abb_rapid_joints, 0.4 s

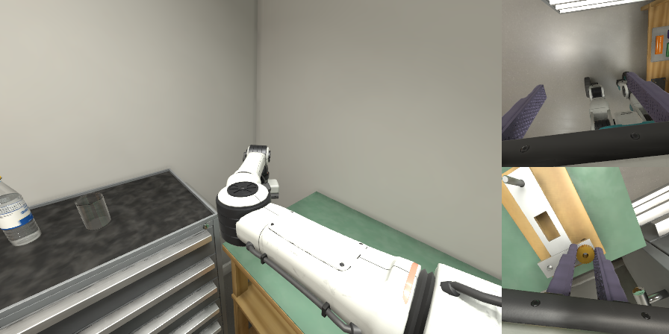R joints 84 -6 90 56 95 86 166, 568 -444 71, 0 0 -100, 58 81 0, 26. L joints 125 39 -99 102 -60 98 -117, 409 163 319, 0 0 -100, 0 -100 0, 128. Torso joints 409. Base. Head -40 25. Camera 141 -59 561, 70 -58 -42, -64 -77 0
T_ROB_R: MoveAbsJ [84.1,-6.0,89.9,55.6,94.7,86.0,166.0], vmax, fine, tool0;
T_ROB_R: g_MoveTo 26.3;
T_ROB_L: MoveAbsJ [125.2,38.7,-98.7,101.8,-60.5,97.8,-116.8], vmax, fine, tool0;
T_ROB_L: g_MoveTo 128.0;
Set_torso [408.5];
Set_base [0.0,0.0,0.0];
Set_head [-39.9,25.1];

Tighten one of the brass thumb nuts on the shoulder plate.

T_ROB_R: g_MoveTo 41.3;
Set_base [-0.1,0.0,0.0];
